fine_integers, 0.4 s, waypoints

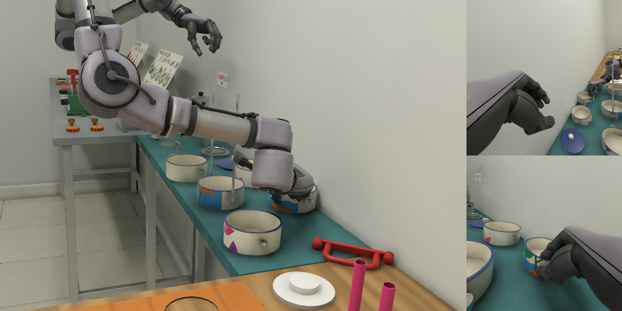R 455 -283 36, 13 53 -84, 85 37 37, 0, tips 15 37 124, 21 53 126, 5 53 124, -11 40 66, -27 38 59. L 423 196 328, 2 -53 -85, -74 56 -37, 25, tips 15 -27 125, 22 -67 126, 5 -67 125, -11 -40 66, -27 -37 60. Base. Camera -24 -1151 414, 37 89 -28, 93 -37 5
45518,-28295,3587,-14585,-24577,-8185,34,1504,3749,12427,2090,5278,12558,500,5288,12447,-1133,4024,6568,-2712,3790,5894,42312,19593,32781,11528,-25969,7605,2503,1519,-2664,12452,2223,-6683,12582,500,-6651,12540,-1130,-4001,6605,-2701,-3744,5956,0,0,0

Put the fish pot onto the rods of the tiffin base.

45248,-28371,4645,-14520,-24624,-8231,46,1708,5401,11833,1991,4290,12174,500,4690,12210,-1136,4027,6142,-2716,3790,5482,42307,19586,32787,11528,-25969,7606,2530,1527,-2652,12452,2226,-6615,12560,500,-6604,12521,-1130,-4002,6683,-2705,-3763,6015,-13,-10,-1
